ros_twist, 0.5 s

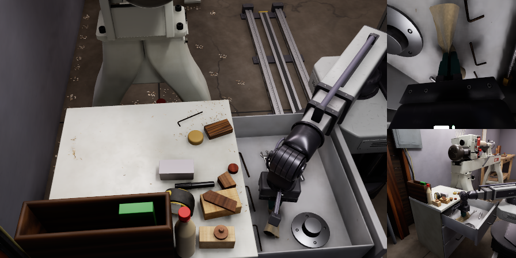R 371 364 514, 0 0 -100, 99 -17 0, 3. Base. Camera 620 808 1383, -5 -63 -77, -100 7 0

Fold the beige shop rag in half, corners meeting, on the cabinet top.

twist: {linear: {x: 0.000, y: 0.000, z: 0.009}, angular: {x: 0.00, y: 0.00, z: 0.00}}
gripper: {position: 0.000}
cmd_vel: {linear: {x: 0.000, y: 0.000}, angular: {z: 0.000}}
